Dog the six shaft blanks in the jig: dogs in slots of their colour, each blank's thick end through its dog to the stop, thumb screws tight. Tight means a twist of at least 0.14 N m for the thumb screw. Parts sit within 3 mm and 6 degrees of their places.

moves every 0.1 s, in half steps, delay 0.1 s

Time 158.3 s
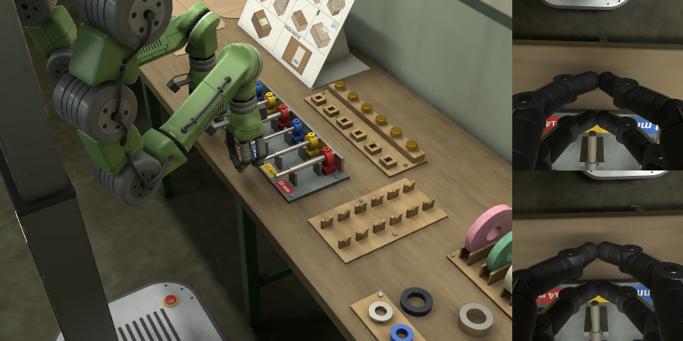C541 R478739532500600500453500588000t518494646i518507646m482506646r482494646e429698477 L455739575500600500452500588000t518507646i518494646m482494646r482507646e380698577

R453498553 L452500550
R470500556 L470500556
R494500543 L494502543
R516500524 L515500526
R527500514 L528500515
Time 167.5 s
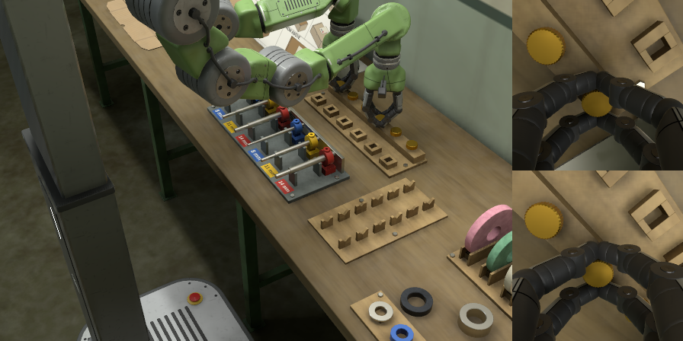C541 R561742573500600500402500521000t519495647i518506647m482506646r482495646e500680525 L540742612500600500402500521000t519504646i518494646m482495646r482505646e465682592

hold
hold
R498490499 L497490498
R498478499 L497480498
R498460499 L498460499
R494442499500496500500 L496442500500498500500
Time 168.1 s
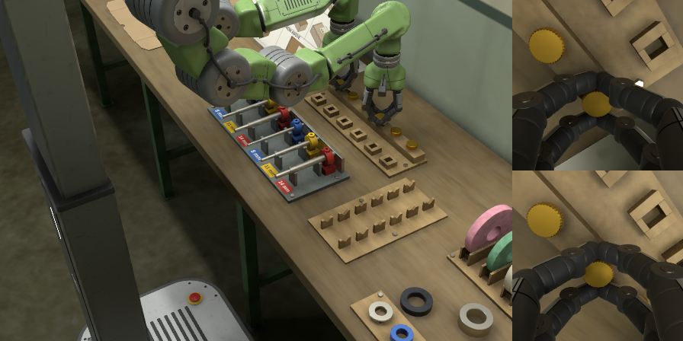C541 R561739573500600500402500520000t519495647i518506647m482506646r482495646e500679525 L540740612500600500402500521000t519504646i518494646m482495646r482505646e465681592

R483426497500474500500 L485426498500488500500
R470422495500450500500t499515493i500478489m500482491r500518491 L469422497500476500500
R455448493499420502500t499516491i500476486m500480489r500520489 L453446497500462500500
R444478491499398502500t500518490i500473484m500478487r500522487 L440478494499452502500
R438498490499390502500t500519489i500472483m500476486r500524486 L435498495501446503500
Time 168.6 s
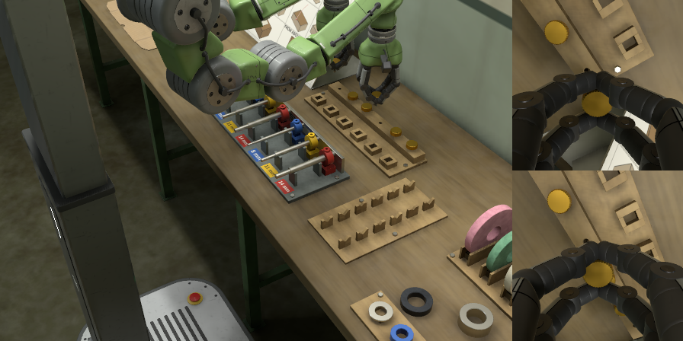C541 R554724572500600500403500477000t519496647i518506647m482506645r482495646e494676523 L533724611501600500400501500000t519504646i518494646m482495646r482505646e459683591

R440500491500388500500 L435500495501446503500
R440500491499388502500m500477487 L437500496499446502500
R441498489499388502500 L438500494499446502500
R439498488499388502500 L436500493499446502500
R440498491500388500500 L436500493501448503500
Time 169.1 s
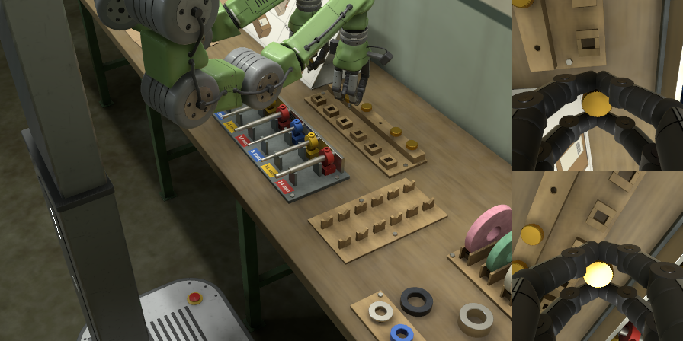C541 R538724570500600500468500405000t519496646i518506647m482506645r482495646e483675516 L517724610500600500412500453000t519504646i518494646m482495646r482505646e446689589

R440500491500386500500 L435498495501448503500
R441500489500388500500 L437498496500448500500
R439498488499388502500 L438500494500448500500
R440498491499388502500 L436500493499448502500
R440500491501388503500e468498475 L438500494501448503500e444488484
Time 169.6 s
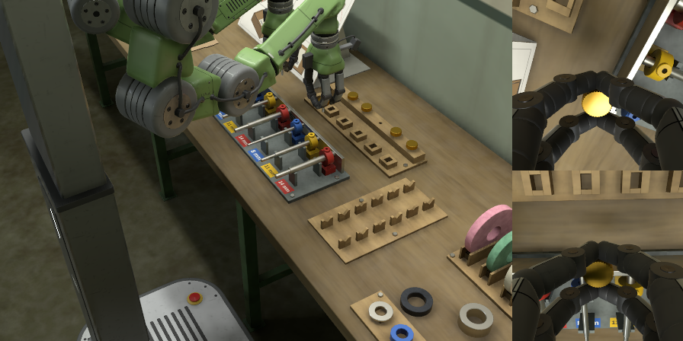C541 R523723567501600500565499424000t519496646i518506647m482506645r482495646e472673509 L500724608500600500444500417000t519504646i518494646m482495646r482505646e430689585

R443500490501390503500e471502475 L440500494502448501500
R451498491500408500500e476504478 L449500494500456500500
R464500494500432500500 L461502495499468502500
R479504496499462502500 L479504496499482502500
R494508499499486502500 L493508500
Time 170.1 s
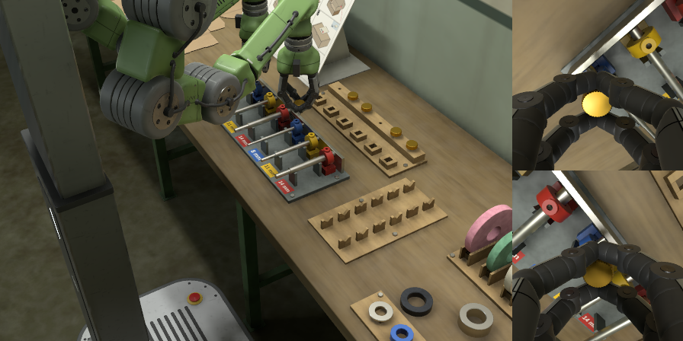C541 R510724566500600500600500495000t519496646i518506647m482506645r482495646e466673503 L487724607500600500479500402000t519504646i518494646m482495646r482505646e420689582

R500506500
hold
hold
hold
hold
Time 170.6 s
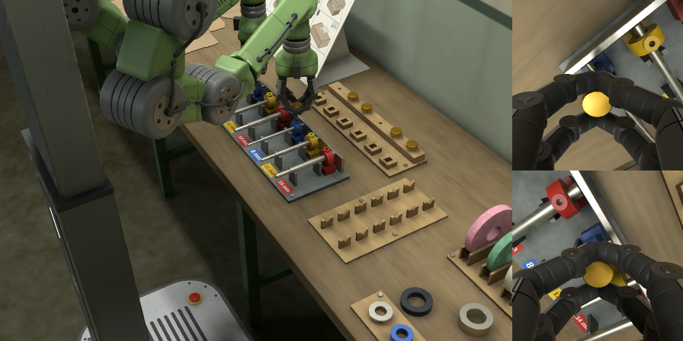C541 R510725566500600500600500497000t519496646i518506647m482506645r482495646e466674503 L487725607500600499480499402000t519504646i518494646m482495646r482505646e420690582

hold
R499504497 L501504498
R499510497 L501510498
R499510497 L501510498
R498508499 L498506499
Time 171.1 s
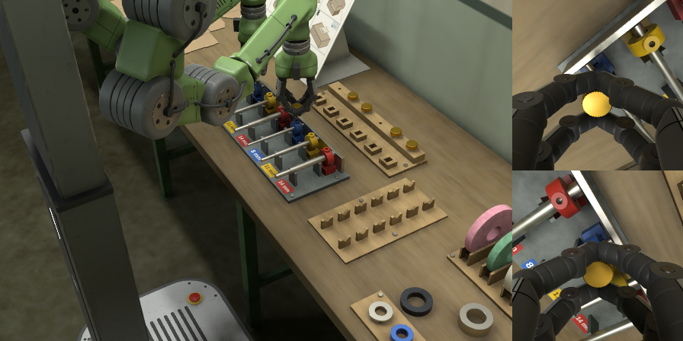C541 R510726565500600499600500497000t519496646i518506647m482506645r482495646e466674503 L487727607500600500480499402000t519504646i518494646m482495646r482505646e420691582

R497506498 L498506499
R497506498 L497506498
hold
L498500499
hold
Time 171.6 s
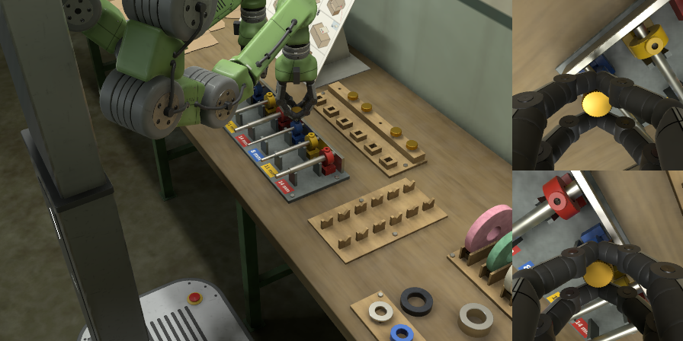C541 R510728565500600500600500497000t519496646i518506647m482506645r482495646e466675503 L487728607500600500480499402000t519504646i518494646m482495646r482505646e420692582

hold
R498504499 L501502498
R498508499 L501508498
R498510499 L500508500
R499506497500508500500 L498506499500508500500
R499502497500548500500 L498502499501548498500
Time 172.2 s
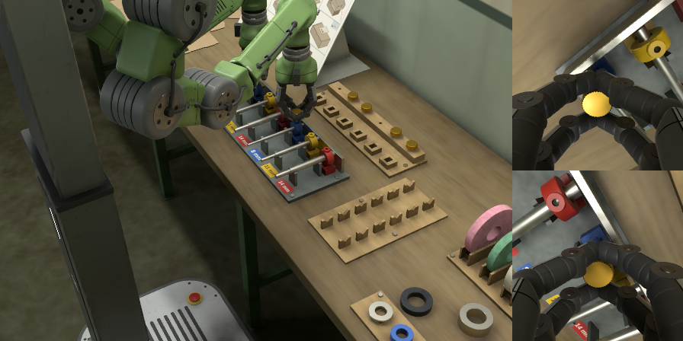C541 R510730565500600499600500496000t519496646i518506647m482506645r482495646e466676503 L487730607499600499479499402000t519504646i518494646m482495646r482505646e420693582

R498500499501592498500 L498500499501590498500
R498500499501612498500 L498500499500610500500
R498500499500616500500 L498500499500616500500
R498500499500618500500 L498500499500616500500
R498500499500620500500 L500500500500616500500
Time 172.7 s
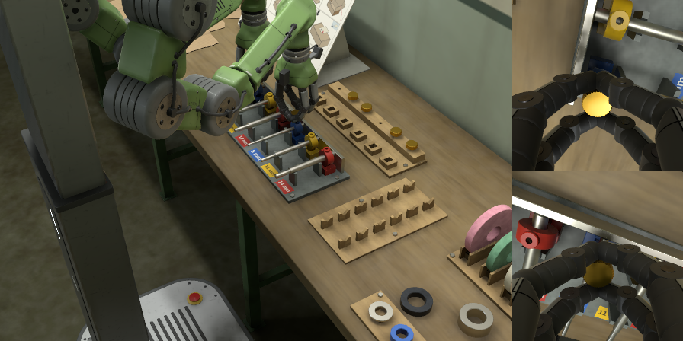C541 R510730565500600500563500422000t519496646i518506647m482506645r482495645e466681503 L487730607500600500413500451000t519504646i518494646m482495646r482505646e419690581

R498500499500618500500 L498500499500618500500
R498500499500618500500 L498500499500616500500
R498500499500618500500 L498500499500616500500
R498500499500618500500 L498500499500616500500
R498500499500618500500 L498500499500618500500
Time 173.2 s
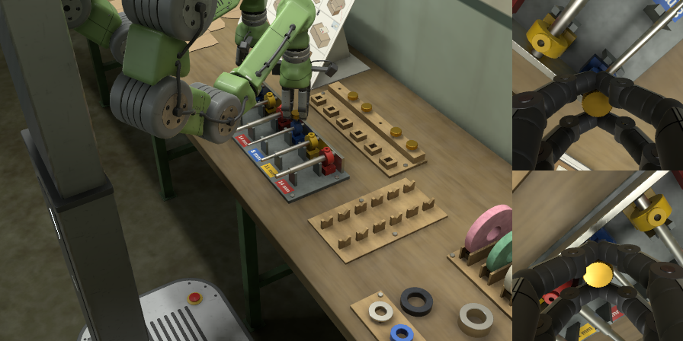C541 R510730565500600500461500408000t519496646i518506647m482506645r482495645e467686504 L487730607500600500415500552000t519504646i518494646m482495646r482505646e418686581

R498500499499618502500 L500500500500618500500
R498500499499618502500 L498500499500616500500
R498500499500618500500 L498500499498616499500
R498500499498618499500 L498500499498616499500
R498500499500618500500 L498500499500618500500
